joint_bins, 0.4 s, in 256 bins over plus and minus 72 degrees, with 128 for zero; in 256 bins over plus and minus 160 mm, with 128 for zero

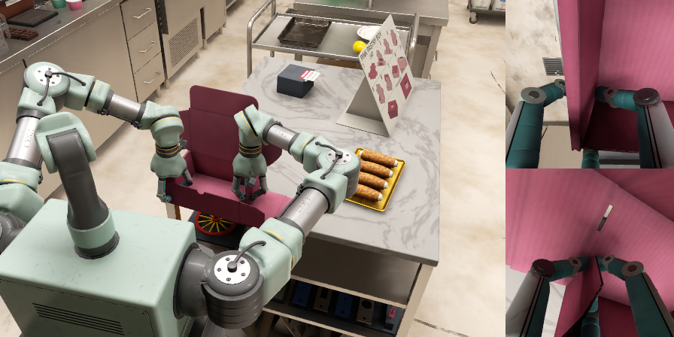R joints 91 27 -91 88 -120 109 128, 523 -123 14, -7 2 -100, 21 98 0, 0, tips 0 -8 142, 6 6 143, -5 5 143. L joints 115 18 -124 102 -92 76 -15, 473 90 24, -1 6 -100, 40 -91 -6, 21, tips 0 15 140, 19 -9 142, -17 -8 142. Torso joints 247. Base. Camera -391 -350 867, 76 18 -62, 23 -97 0

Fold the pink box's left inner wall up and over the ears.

128 128 128 128 128 128 128 1 128 128 128 128 128 128 128 128 128 127 138 130 137 124 118 139 1 128 129 129 127 128 128 130 125 128 128 128 128 128
